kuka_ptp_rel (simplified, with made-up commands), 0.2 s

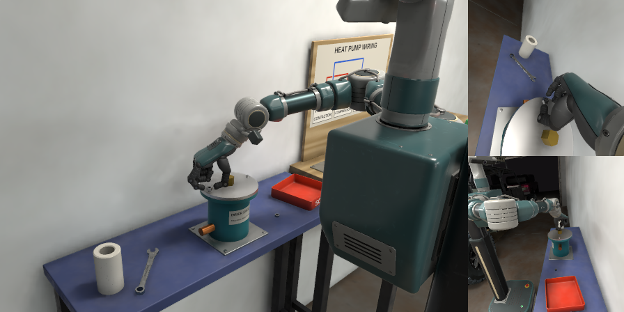R joints 95 43 -101 109 86 -43 7, 512 -4 932, 1 2 -100, 49 87 2, 10, tips 18 29 107, 18 65 108, 6 44 73, -10 41 63, -21 39 58. Torso joints 653. Camera -198 606 1407, 66 -65 -38, -69 -72 2

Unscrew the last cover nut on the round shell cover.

PTP_REL {A1 1.79, A2 -1.17, A3 -2.38, A4 4.58, A5 -15.95, A6 -4.31, A7 27.70}
GRIP(10.1)
SET_ring({ring_x 0.1, ring_y 0.0, ring_z 1.2})
SET_torso({t1 2.5})
